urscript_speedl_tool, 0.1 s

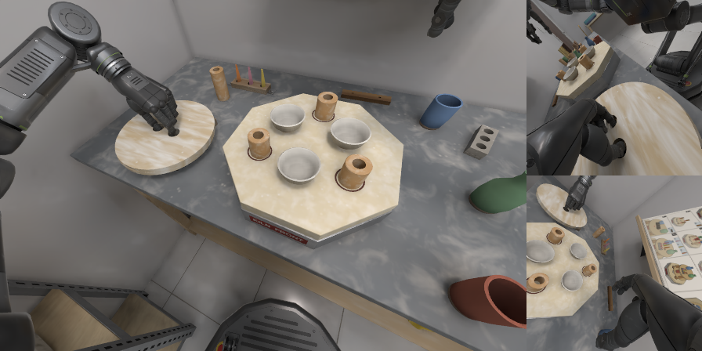R 242 99 244, 21 97 15, -58 0 82, 83, tips 15 -3 124, 24 96 126, 7 96 126, -10 40 66, -21 39 60. L -274 318 365, 0 100 0, -91 0 42, 16, tips 15 -25 124, 15 -70 125, 6 -44 74, -10 -40 66, -22 -39 60. Base. Camera 358, -5 83 56, 100 7 0

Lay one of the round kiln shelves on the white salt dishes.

speedl(in_tool([0.000, 0.000, 0.000, 0.00, 0.00, 0.00]), a=5) # right
rq_move(34) # right
set_thumb([0.000, 0.000, 0.000]) # right
set_index([0.000, 0.000, 0.000]) # right
set_middle([0.000, 0.000, 0.000]) # right
set_ring([0.000, 0.000, 0.000]) # right
set_little([0.000, 0.000, 0.000]) # right
speedl(in_tool([-0.010, -0.009, 0.002, 0.00, 0.00, 0.00]), a=5) # left
rq_move(217) # left
set_thumb([-0.003, -0.030, 0.003]) # left
set_index([0.000, 0.000, 0.000]) # left
set_middle([0.000, 0.000, 0.000]) # left
set_ring([0.000, 0.000, 0.000]) # left
set_little([0.000, 0.000, 0.000]) # left
set_base([0.000, 0.000, 0.00])
